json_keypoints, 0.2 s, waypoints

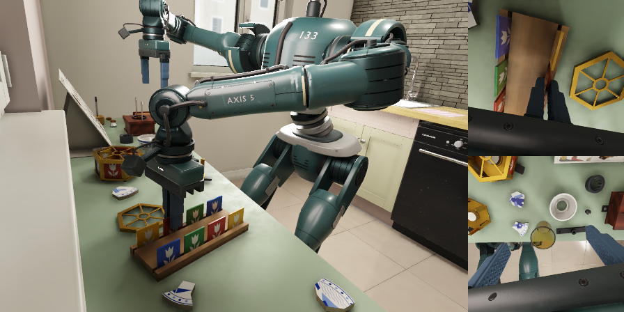R 354 -315 233, 0 0 -100, 0 -100 0, 110. L 549 125 43, 0 0 -100, 7 -100 0, 7. Base. Camera 784 520 339, -65 -68 -34, -74 67 8
{"right": {"points": [353.7, -314.8, 353.0, 353.8, -249.9, 233.0, 353.8, -379.9, 233.0]}, "left": {"points": [549.1, 125.6, 163.4, 550.2, 111.9, 43.4, 548.2, 138.9, 43.3]}, "base": [0.0, 0.0, 0.000]}

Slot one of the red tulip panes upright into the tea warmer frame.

{"left": {"points": [549.2, 125.7, 163.6, 550.0, 115.5, 43.7, 548.5, 135.5, 43.6]}, "base": [-0.1, 0.2, 0.000]}
